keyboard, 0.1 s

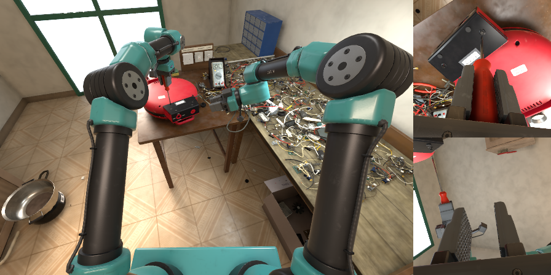R 29 459 594, -92 38 7, -8 0 -100, 29. L -198 440 747, 0 100 1, -93 0 37, 21. Camera 739, 0 75 66, 100 0 0

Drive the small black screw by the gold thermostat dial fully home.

L> q12 x21
